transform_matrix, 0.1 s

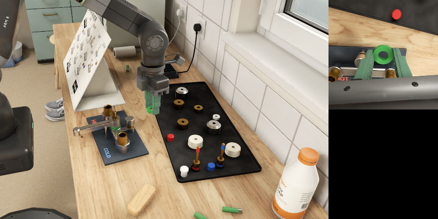R 546 -146 125, 1 0 -100, 22 -98 1, 32. Base. Camera 299 -918 670, 29 78 -56, 95 -32 4
matrix: 0.975 0.221 0.007 0.546 0.221 -0.975 -0.005 -0.146 0.005 0.006 -1.000 0.125; gripper: 0.032
base: 0.000 0.000 0.000

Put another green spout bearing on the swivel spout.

matrix: 0.996 0.084 -0.005 0.496 0.084 -0.996 -0.003 -0.125 -0.005 0.002 -1.000 0.137; gripper: 0.000
